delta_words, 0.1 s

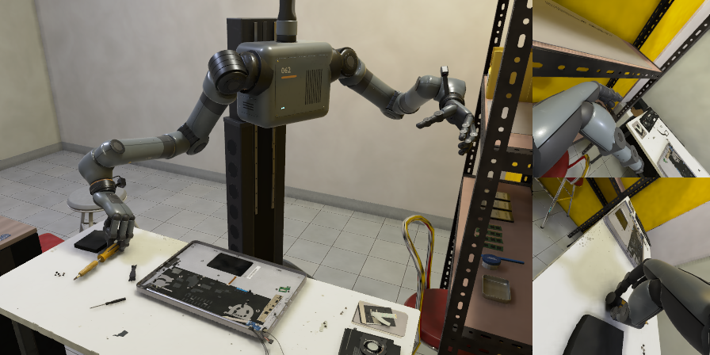R -384 564 908, -14 92 -37, 84 -8 -54, 8, tips 16 28 123, 25 61 125, 6 44 67, -13 42 60. L 449 287 1006, -76 38 -52, -60 -12 79, 96, tips 17 13 122, 29 -106 124, 6 -107 125, -18 -107 121. Camera 582, 0 38 92, 100 -1 0

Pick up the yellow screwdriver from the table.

R near 1 tipaway 0 close 8t501508498i499493497m500500498r500501499 L right 0
